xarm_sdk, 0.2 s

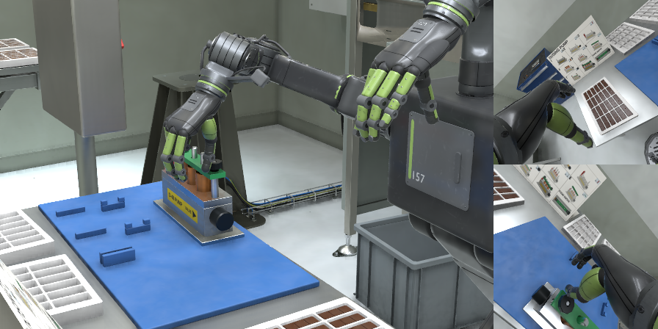R 463 -238 161, 0 -1 -100, 97 24 0, 44, tips 15 20 124, 24 78 125, 6 78 125, -10 40 66, -21 39 59. L 372 210 343, 0 0 -100, -100 0 0, 96, tips 15 12 123, 21 -106 124, 4 -106 125, -13 -107 122, -28 -104 102. Base. Camera 1031 990 625, -46 -83 -32, -87 49 -1
right.set_servo_cartesian([463.3, -237.9, 161.1, -179.7, 0.8, 103.8])
right.set_gripper_position(385)
right.move_thumb(14.7, 19.5, 123.9)
right.move_index(23.9, 77.9, 125.0)
right.move_middle(6.2, 78.2, 125.1)
right.move_ring(-10.0, 40.1, 65.7)
right.move_little(-21.2, 38.8, 59.2)
left.set_servo_cartesian([371.8, 209.9, 342.7, 179.9, -0.1, -89.9])
left.set_gripper_position(850)
left.move_thumb(15.0, 12.0, 123.1)
left.move_index(21.1, -105.6, 124.2)
left.move_middle(4.0, -106.2, 125.3)
left.move_ring(-12.6, -106.9, 121.5)
left.move_little(-28.2, -104.4, 102.2)
base.move(0.0, 0.0, 0.0)

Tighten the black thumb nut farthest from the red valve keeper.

right.set_servo_cartesian([463.8, -244.9, 160.0, -179.9, 0.7, 103.9])
right.set_gripper_position(440)
right.move_thumb(11.7, 12.4, 124.4)
right.move_index(23.9, 78.0, 125.0)
right.move_middle(6.2, 78.2, 125.0)
right.move_ring(-10.0, 39.9, 65.2)
right.move_little(-20.9, 38.8, 59.2)
left.set_servo_cartesian([371.8, 209.5, 342.8, 179.9, -0.1, -89.9])
base.move(-0.1, 0.0, 0.0)
